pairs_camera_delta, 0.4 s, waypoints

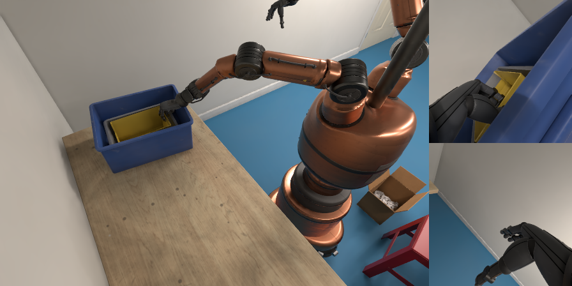R 283 -565 1161, 0 66 75, -54 -63 55, 81, tips 13 -10 103, 18 89 104, 3 90 105, -11 90 102. L -230 -122 1149, -31 64 70, 93 4 37, 0, tips 14 -32 103, 18 -44 105, 3 -40 105, -11 -37 101. Camera 1759, 0 -66 -75

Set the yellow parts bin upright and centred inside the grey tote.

R: position x=+0 y=+0 z=+0 | L: position x=+0 y=-6 z=-7 rotation rx=+0.0 ry=+0.1 rz=+0.0 grip=+16 thumb thumb_x=-1 thumb_y=+9 thumb_z=+1 index index_x=+0 index_y=-9 index_z=+0 middle middle_x=+0 middle_y=-13 middle_z=+0 ring ring_x=-1 ring_y=-14 ring_z=+1
